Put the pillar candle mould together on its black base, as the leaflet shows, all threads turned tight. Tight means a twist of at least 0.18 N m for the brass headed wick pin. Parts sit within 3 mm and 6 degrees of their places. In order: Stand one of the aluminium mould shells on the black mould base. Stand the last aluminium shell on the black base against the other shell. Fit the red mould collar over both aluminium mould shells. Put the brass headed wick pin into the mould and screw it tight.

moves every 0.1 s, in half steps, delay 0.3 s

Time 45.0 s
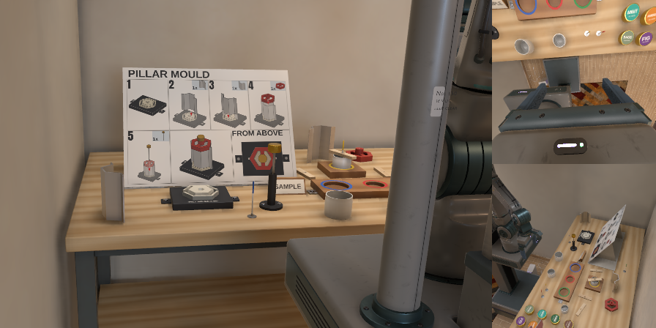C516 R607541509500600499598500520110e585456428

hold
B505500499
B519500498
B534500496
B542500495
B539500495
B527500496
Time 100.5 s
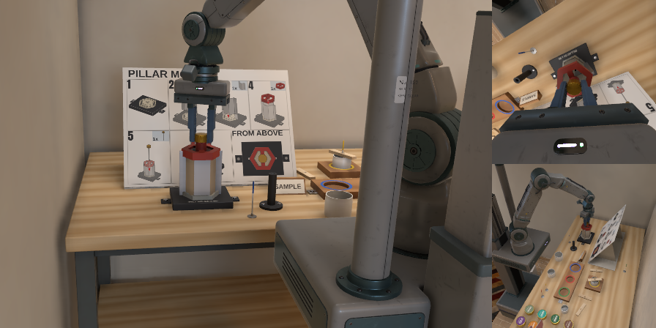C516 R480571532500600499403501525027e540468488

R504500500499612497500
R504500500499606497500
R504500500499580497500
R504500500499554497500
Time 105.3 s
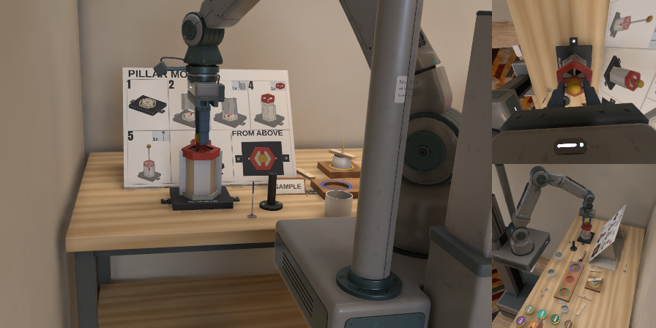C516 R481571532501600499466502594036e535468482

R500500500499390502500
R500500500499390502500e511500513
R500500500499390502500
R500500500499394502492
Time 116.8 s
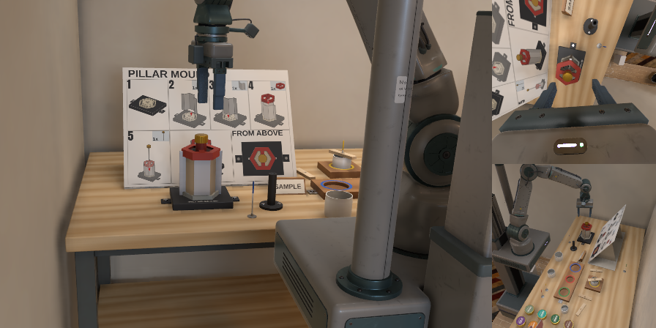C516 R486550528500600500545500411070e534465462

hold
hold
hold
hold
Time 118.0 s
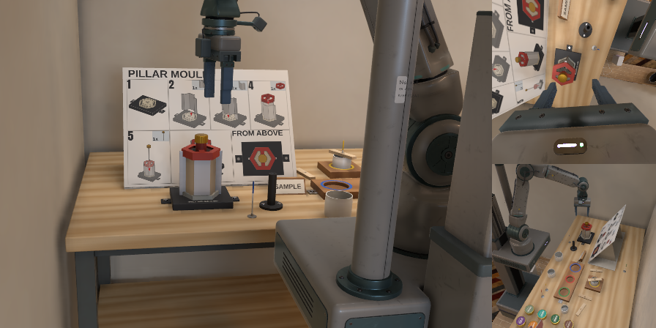C516 R488548526500600500545500411070e540462461

done
